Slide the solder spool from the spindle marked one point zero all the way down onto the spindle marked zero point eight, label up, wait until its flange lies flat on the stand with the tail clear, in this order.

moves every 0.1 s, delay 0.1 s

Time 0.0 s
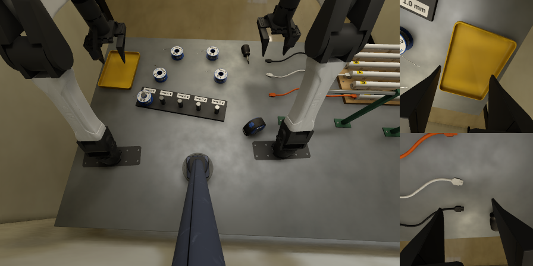C568 R568623378500600496400500497075 L419625372500600496400500496075

hold
L503500497500501500500
L508500493501502500500
L516501484501503500500
L525502476502506500500
L531503469502507500500
L535504464502508500500
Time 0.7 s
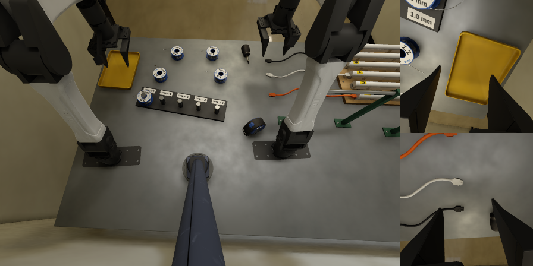C568 R568623378500600496400500497075 L425626367501600497400501501075

L535505462502508501500
L534504462501508501500
L530503466501507501500
L525503470501506501500
L519502477501504500500
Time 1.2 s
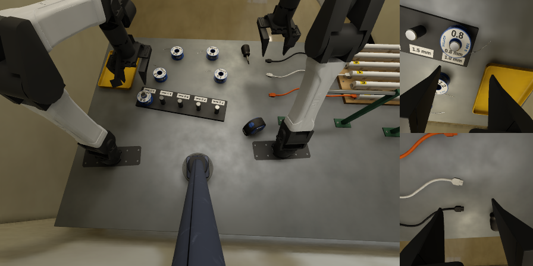C568 R568623378500600496400500497075 L441628350500600500401500514075

L514501483501503500500
L509500489
hold
hold
hold
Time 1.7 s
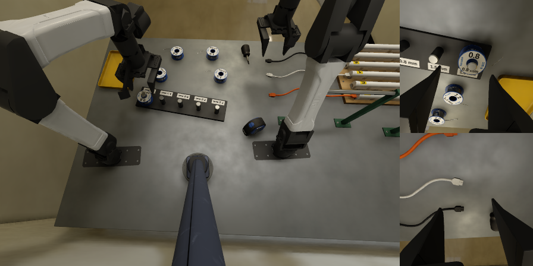C568 R568623378500600496400500497075 L447629343500600501402500519075

L497508502499500501500
L493516504497499502500
L492524505496499503500
L492528505495499503500
L495527503
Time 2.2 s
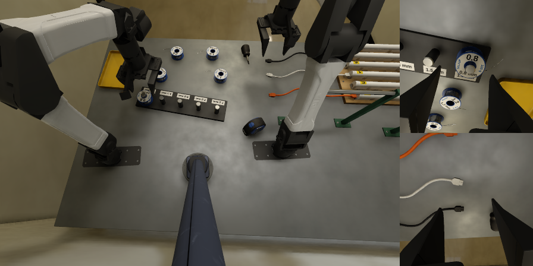C568 R568623378500600496400500497075 L445634345498600497402498518075

L497524501
L498518500
L499514500
L499509500
hold
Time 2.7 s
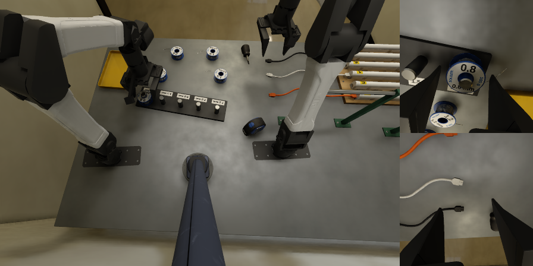C568 R568623378500600496400500497075 L444643345497600495402498518075

hold
L499501499499500501476
hold
L498501500
hold
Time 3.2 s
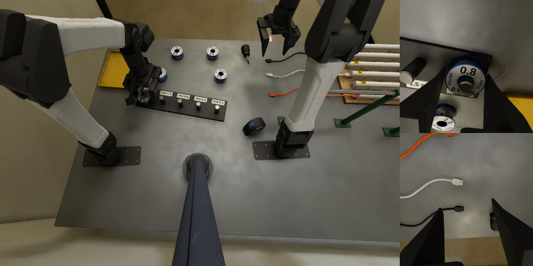C568 R568623378500600496400500497075 L444644345496600494402498518053

hold
L499501501500500500497
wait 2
L499492500
L500483501
L500473502501500500500
L501467501
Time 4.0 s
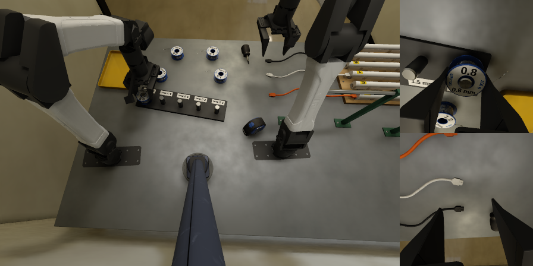C568 R568623378500600496400500497075 L444639345496600493402498519053

L505465500
L511467498
L522475495500497500500
L533484492500494500500
L545492491500492501500
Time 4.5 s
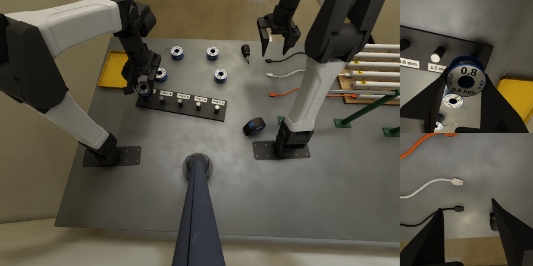C568 R568623378500600496400500497075 L450628344497600494401498516053

L552496490500490501500
L552498490500490500500
L549498490500490500500
L542500493500492500500
L534504495500494499500
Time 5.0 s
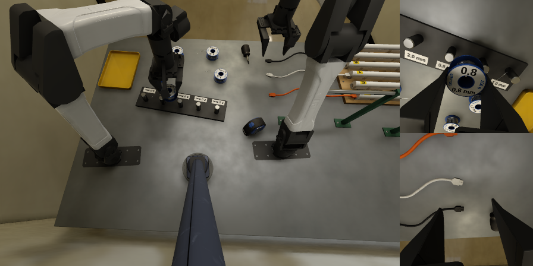C568 R568623378500600496400500497075 L472627339497600494400497501053

L522508496
L511510496499499500500
L505507498
hold
hold
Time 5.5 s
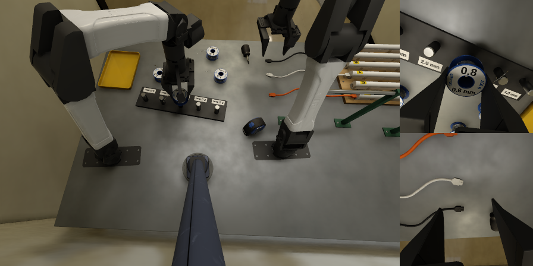C568 R568623378500600496400500497075 L479630338497600494400497498053

hold
L498501500502500500500
L496503502503500500500
L497504501
L499504499501500500500
L500505499
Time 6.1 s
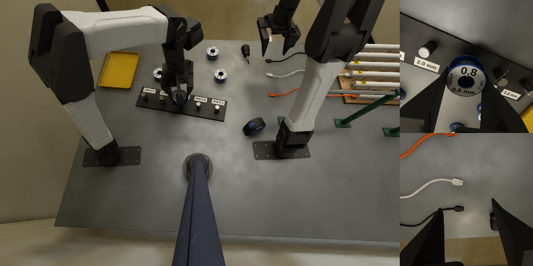C568 R568623378500600496400500497075 L478632339496600496400496498053

L499507500
L499510500
L499514500
L499517500
L499519500
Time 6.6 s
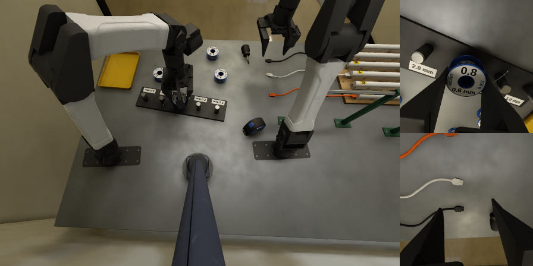C568 R568623378500600496400500497075 L478638339496600497400496497053

L499518500
L498515499
L498509500
L498504500
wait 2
L498503500500500501522
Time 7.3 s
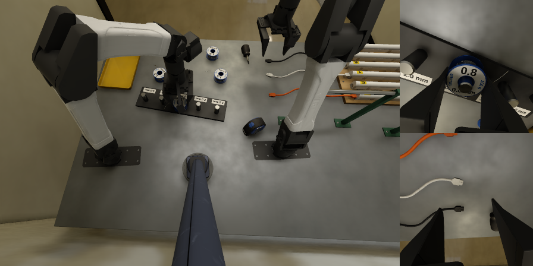C568 R568623378500600496400500497075 L478643338497600497400497497053

hold
hold
hold
L499500500
L499494500
L499483500
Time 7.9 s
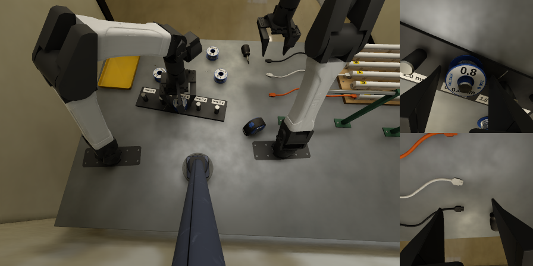C568 R568623378500600496400500497075 L478643338496600497400496497075

L501470501
L502462503
L502461503
L501467502
L500476500
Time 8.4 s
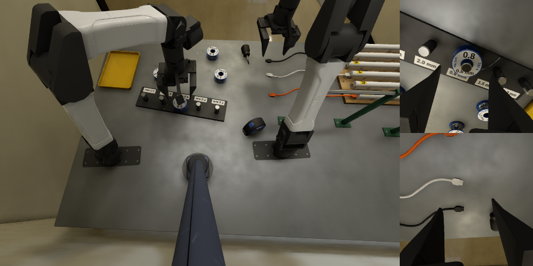C568 R568623378500600496400500497075 L478629339496600497400496497075

L501484499500500499500
L500491500
hold
hold
hold
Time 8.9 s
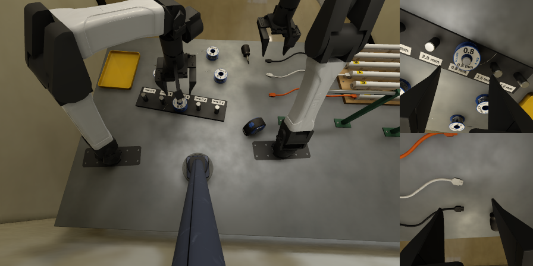C568 R568623378500600496400500497075 L478625339496600496400496497075

hold
hold
hold
hold
hold
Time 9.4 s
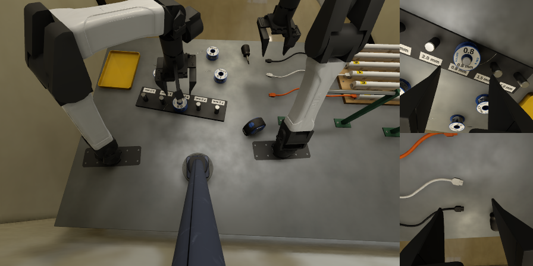C568 R568623378500600496400500497075 L478625339496600496400496497075

hold
hold
hold
hold
hold
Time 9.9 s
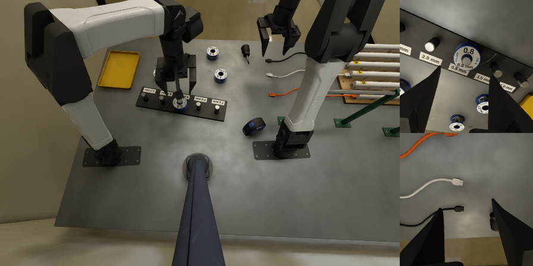C568 R568623378500600496400500497075 L478625339496600496400496497075

hold
hold
hold
hold
hold
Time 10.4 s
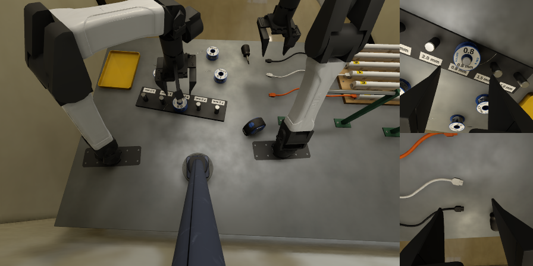C568 R568623378500600496400500497075 L478625339496600496400496497075

hold
hold
hold
hold
hold
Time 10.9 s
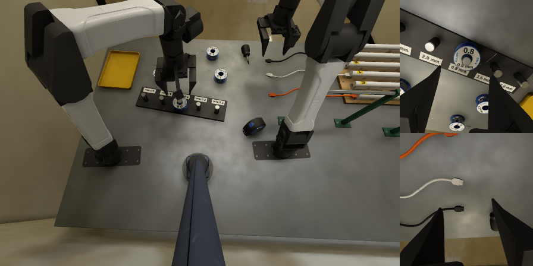C568 R568623378500600496400500497075 L478625339496600496400496497075

hold
hold
hold
hold
hold
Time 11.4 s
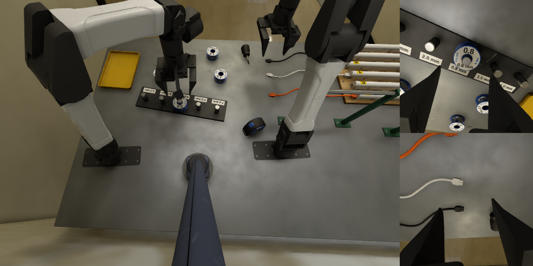C568 R568623378500600496400500497075 L478625339496600496400496497075

done
